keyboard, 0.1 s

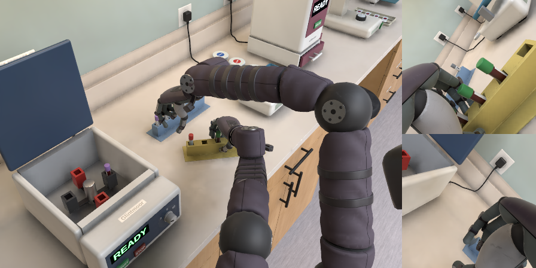R -76 714 862, -5 100 5, -89 -7 45, 14, tips 15 20 140, 16 64 140, 7 35 79, -9 32 70, -22 32 62. L 80 829 922, -33 89 32, 4 35 -93, 28, tips 15 -19 139, 21 -61 140, 4 -62 140, -13 -60 136, -27 -59 121. Camera 868, 1 65 76, 100 -1 0

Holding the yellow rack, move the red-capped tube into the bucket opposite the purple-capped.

R> d12 f12 w9 L> x15
